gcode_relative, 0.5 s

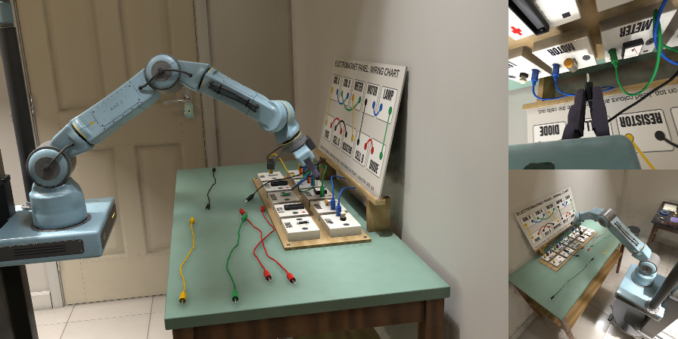R 789 -96 924, 53 -2 -85, 4 100 0, 11. Base. Camera 468 -1476 1304, 11 96 -25, 99 -12 -6

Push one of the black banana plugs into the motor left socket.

G91 G1 X11.6 Y-4.4 Z-34.8 A0.2 B-1.8 C0.2 S0.0
